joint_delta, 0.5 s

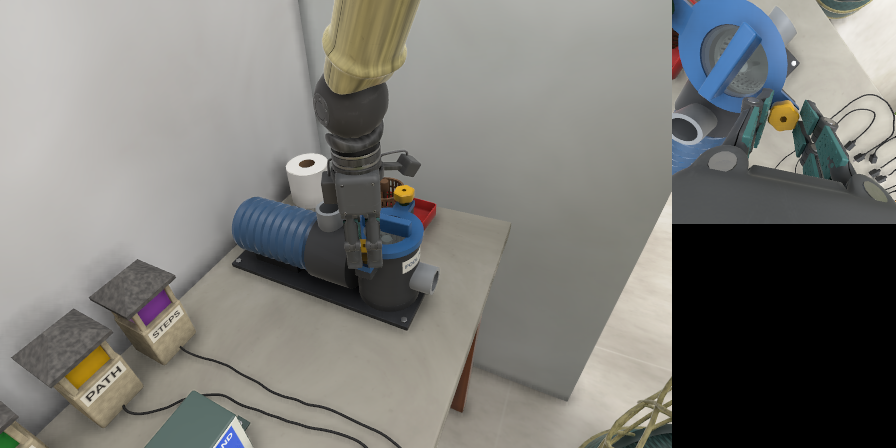R joints 123 -9 -28 116 69 -29 123, 614 -395 190, 0 -1 -100, 31 95 -1, 38. Torso joints 820. Base. Camera 737 41 596, -15 -77 -62, -96 27 -11

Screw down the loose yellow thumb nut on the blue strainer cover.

R507518512498476513425513 B500500500
